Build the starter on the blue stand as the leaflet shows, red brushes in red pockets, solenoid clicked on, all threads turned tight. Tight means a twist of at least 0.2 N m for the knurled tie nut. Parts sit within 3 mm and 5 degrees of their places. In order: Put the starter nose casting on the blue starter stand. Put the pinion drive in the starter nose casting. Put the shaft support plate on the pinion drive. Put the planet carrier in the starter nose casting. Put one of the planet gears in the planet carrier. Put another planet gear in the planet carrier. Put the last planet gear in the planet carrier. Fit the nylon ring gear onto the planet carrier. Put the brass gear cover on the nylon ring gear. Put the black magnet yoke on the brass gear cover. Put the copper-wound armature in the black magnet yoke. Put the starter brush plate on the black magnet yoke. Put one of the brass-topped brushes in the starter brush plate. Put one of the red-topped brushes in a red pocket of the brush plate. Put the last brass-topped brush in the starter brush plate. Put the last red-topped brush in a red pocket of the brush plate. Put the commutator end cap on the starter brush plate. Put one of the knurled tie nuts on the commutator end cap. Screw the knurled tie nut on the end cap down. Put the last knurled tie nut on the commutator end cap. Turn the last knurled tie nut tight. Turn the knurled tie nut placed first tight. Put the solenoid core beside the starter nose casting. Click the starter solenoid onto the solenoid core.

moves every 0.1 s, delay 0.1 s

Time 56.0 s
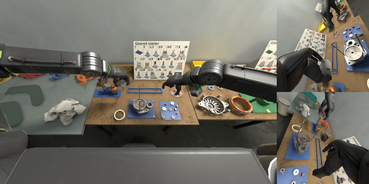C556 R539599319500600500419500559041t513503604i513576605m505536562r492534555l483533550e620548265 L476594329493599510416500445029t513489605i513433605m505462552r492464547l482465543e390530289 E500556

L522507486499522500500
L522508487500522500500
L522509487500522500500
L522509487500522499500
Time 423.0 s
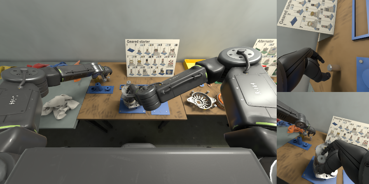C556 R482603314450587501503500600021t512516604i513562605m505536560r492533553l482533548e575548307 L435637385471593524438500422021t513484604i513437606m505463563r492466556l482467550e402559300 E500556

hold
Rl500500502
Rl500500501
hold
R501492499
R501482499r500500501e500483499
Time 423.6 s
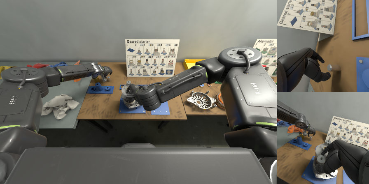C556 R482602314450587501503500600020t512517604i513562605m505537562r492533555l482533550e575548307 L435637385471593524438500422021t513484604i513437606m505463563r492466556l482467550e402559300 E500556

R501477502500498500500e505475498
R501477506500494500500e509476495
R501484511500488500500e515483492
R501492515500483500500e520489491
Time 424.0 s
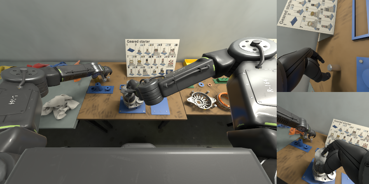C556 R483595316450587499499500600020t512517604i513562605m505537562r492533556l482533550e576541307 L435637385471593524438500422021t513484604i513437606m505463563r492466556l482467550e402559300 E500556

R502497517500480500500e519491491
R502498518500478501500e517490491
R501499518500477501500
R501500518500477501500
